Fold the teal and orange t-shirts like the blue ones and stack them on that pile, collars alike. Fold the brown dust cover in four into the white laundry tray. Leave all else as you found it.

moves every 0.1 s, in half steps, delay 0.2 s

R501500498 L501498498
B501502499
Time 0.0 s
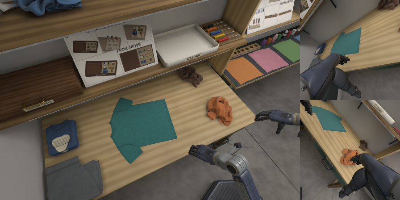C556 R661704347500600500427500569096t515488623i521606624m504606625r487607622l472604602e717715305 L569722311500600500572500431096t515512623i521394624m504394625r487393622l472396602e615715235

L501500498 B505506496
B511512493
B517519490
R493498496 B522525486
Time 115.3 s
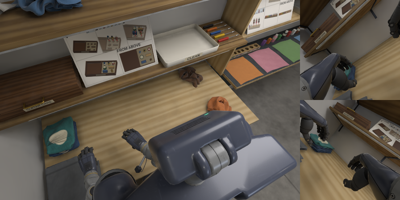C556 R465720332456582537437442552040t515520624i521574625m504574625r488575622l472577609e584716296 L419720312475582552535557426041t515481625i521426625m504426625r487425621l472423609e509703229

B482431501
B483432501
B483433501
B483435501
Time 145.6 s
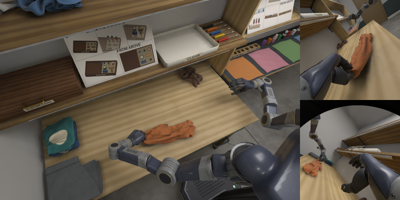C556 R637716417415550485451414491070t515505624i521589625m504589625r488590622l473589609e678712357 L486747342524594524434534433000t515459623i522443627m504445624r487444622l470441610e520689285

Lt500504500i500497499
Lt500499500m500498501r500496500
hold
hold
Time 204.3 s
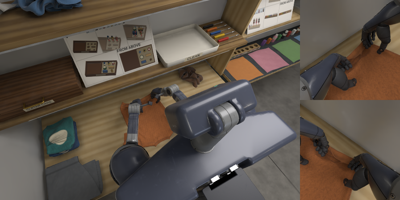C556 R506755426483598488443500582037t515521624i521572625m504573625r488573622l472574609e579713350 L480755406520598506526500404036t515479624i521428625m504427625r488427621l473425609e473714299

R486498531 L487498532
R486498531 L485498533500502500500
R486498529 L485498533
R486498529 L485496533
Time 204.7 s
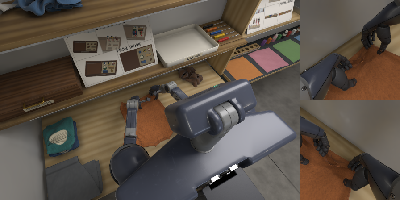C556 R502755433483598488442500582037t515521624i521572625m504573625r488573622l472574609e577711357 L477755414520598505526500403036t515479624i521428625m504427625r488427621l473425609e470712306

R486498529 L486498531
R486498531 L486498531
R484498534 L485498533
R483498536 L481498535
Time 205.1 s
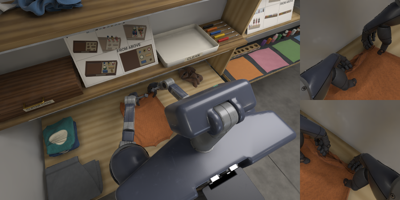C556 R499755440483598488442500582037t515521624i521572625m504573625r488573622l472574609e574707363 L474755421520598505525500403036t515479624i521428625m504427625r488427621l473425609e468708314

R483496536 L480498537
R484496534 L482498538
R486498529 L485496533
R492498523 L487496527
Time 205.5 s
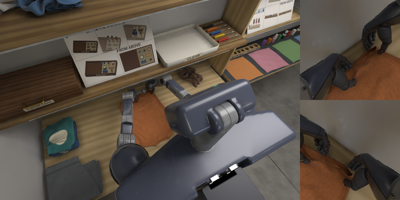C556 R495755448483598488442500582037t515521624i521572625m504573625r488573622l472574609e569701371 L470755430520598505525500403036t515479624i521428625m504427625r488427621l473425609e466702322

R494494513504500502500 L492496518504500502500
R497490505509500504500 L493492510508500502500
R500484500510500507500 L494486504510498502500
R502478501510500507500 L496478500512498503500
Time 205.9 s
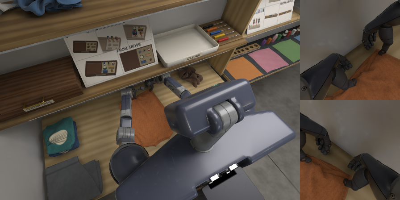C556 R493755453482598489442499582037t515521624i521572625m504573625r488573622l472574609e565697375 L467755436520598506525501403036t515479624i521428625m504427625r488427621l473425609e466697329

R504474502510500507500 L498474499512500503500
R503476499508500506500e515506496 L496474498512500503500
R503478499506500505500 L496478498508500502500
R502482496 L499482497505500503500
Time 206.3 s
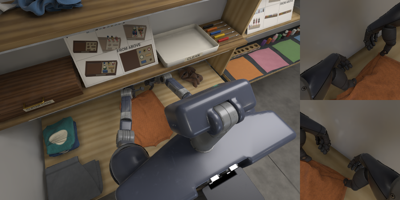C556 R493750454477597497443489581037t515521624i521572625m504573625r488573622l472574609e568699373 L466750437518597515526510404036t515479624i521428625m504427625r488427621l473425609e466699326

R502490496502500501500
hold
hold
hold
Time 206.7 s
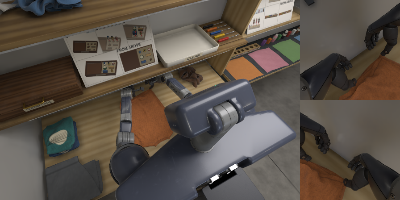C556 R493747454475597499443486581037t515521624i521572625m504573625r488573622l472574609e570701372 L465748437516597518526514404036t515479624i521428625m504427625r488427621l473425609e466701324

hold
hold
R498498495
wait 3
R503494484501496498500 L494496493500504500500
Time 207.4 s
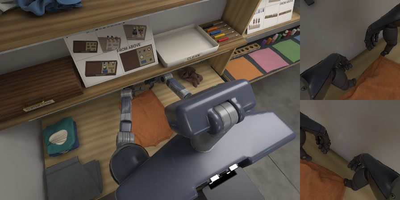C556 R493747454475597499443486581037t515521624i521572625m504573625r488573622l472574609e570701372 L465747437516597518526514404036t515479624i521428625m504427625r488427621l473425609e466701324

R509492467502490496500 L487494490501508503500
R511490448502484496500 L481494484500514504500
R512488433503478495500 L478494481499518506500
R511488424503474493500 L475492477499520506500
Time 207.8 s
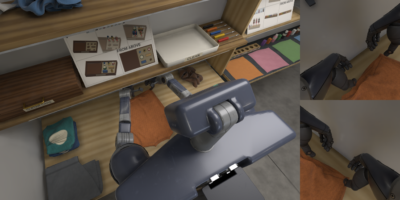C556 R494746451476597499440486579037t515521624i521572625m504573625r488573622l472574609e572702370 L464747436516597518523514404036t515479624i521428625m504427625r488427621l473425609e465701323

R509488418503472493500 L473492477498520508500
R505488414503472493500 L473494477498522508500
R501490412503470493500 L473496477498522508500e473492496
R500492416503470493500 L475494477498522508500
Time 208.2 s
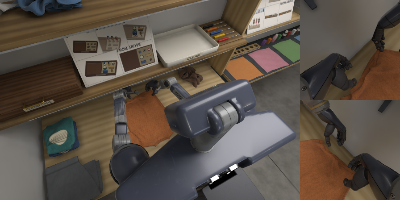C556 R497744433482598498424487564037t515521624i521572625m504573625r488573622l472574609e577708361 L458746431512598514505514401036t515479624i521428625m504427625r488427621l473425609e461701321

R497494417502470492500 L477494478498522508500
R494496418502470492500 L481496480499522506500
R492498419503470495500 L481496480499522506500
R487500419503470495500 L483496479498522508500
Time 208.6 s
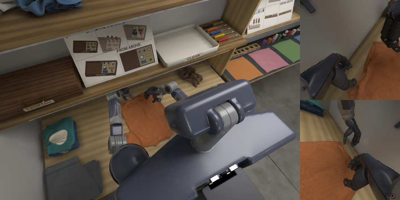C556 R497742414488599498411490545037t515521624i521572625m504573625r488573622l472574609e580712353 L452745427509599512488513402036t515479624i521428625m504427625r488427621l473425609e456700319

R481500418503470495500 L485498480498522508500
R475498416502470496500 L487498481498522508500
R473498417502472496500 L489498482498522508500
R468500417503472495500 L491500481499522506500
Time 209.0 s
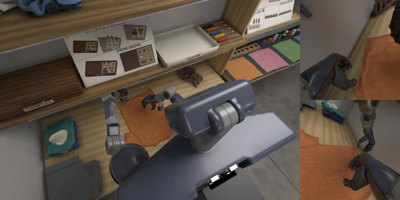C556 R494742397492600498403493524037t515521624i521572625m504573625r488573622l472574609e580714347 L449745423505599510470511405036t515479624i521428625m504427625r488427621l473425609e453699318

R466500418503470495500e494496513 L492500479499522506500
R463498419502470496500 L492500479499524506500
R459498421502472496500 L492500479499524506500
R457500422502470496500 L495502478499522506500
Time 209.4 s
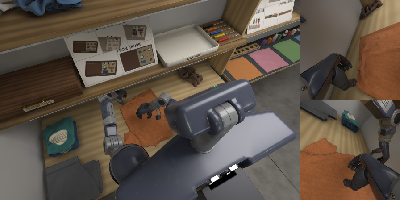C556 R487742379497600499400497502037t515521624i521572625m504573625r488573622l472574609e579715345 L446745418501600509454508412036t515479624i521428625m504427625r488427621l473425609e451698318

R455500426502470496500 L495502478499522506500
R452500427501474498500 L496502480499522506500
R449502425500476500500 L497504483501522507500
R443508425500476500500 L499504484501522507500
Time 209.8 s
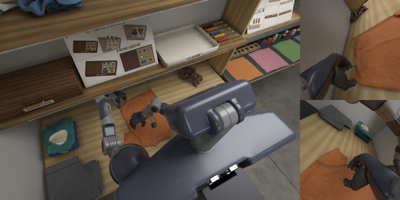C556 R477742362500600500402500479037t515521624i521572625m504573625r488573622l472574609e575713351 L444746414497600508439505421036t515479624i521428625m504427625r488427621l473425609e449697317

R442514431500478500500 L500506487499522506500
R451518448499482502500 L500506491500520504500
R467524467499486502500 L503510495500516504500
R482530483499492502500 L504518497498510504500
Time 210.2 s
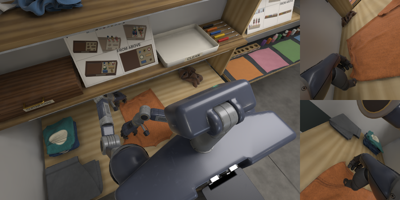C556 R466744348501600500407501464037t515521624i521572625m504573625r488573622l472574609e564709357 L444747411494599509428502431036t515479624i521428625m504427625r488427621l473425609e448696318

R492530494 L504522500499504502500
R499520497 L503514499
R503506499
R503500499502500501500
